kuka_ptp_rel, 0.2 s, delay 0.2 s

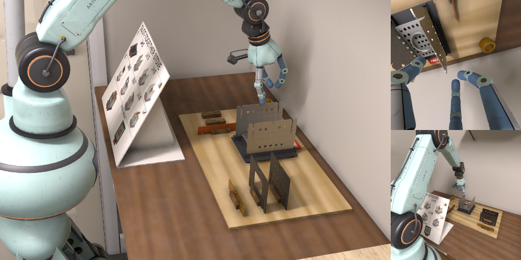R joints -1 31 93 -1 30 -38, 613 10 993, 33 0 -94, 72 64 25, 47, tips 0 -71 147, 11 6 147, -10 6 147. Torso joints 302. Base. Camera -74 -1288 1697, 28 81 -51, 95 -32 1

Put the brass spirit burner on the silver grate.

PTP_REL {A1 -2.32, A2 1.88, A3 -2.43, A4 -0.12, A5 0.87, A6 -11.65}
